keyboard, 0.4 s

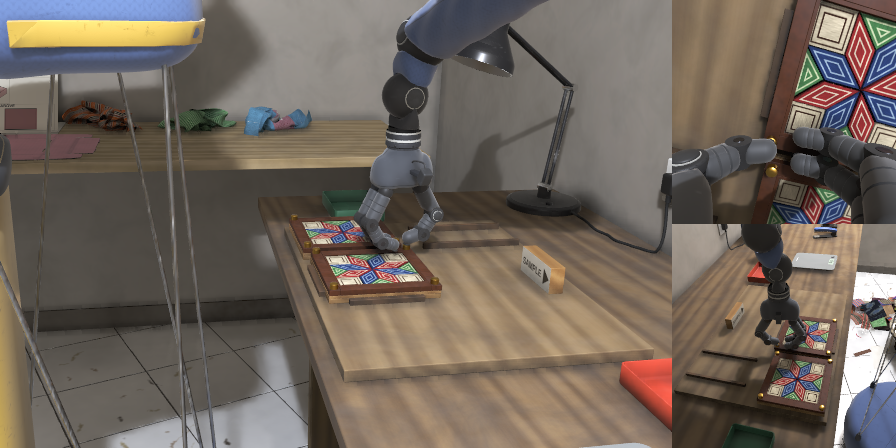R 122 448 1293, 1 100 0, -93 1 -38, 15, tips 0 -19 156, 15 18 160, -15 18 160. Camera 497, 1 30 95, 100 -3 0

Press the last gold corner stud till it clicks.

> f8 s1 z2 thumb 0 0 2
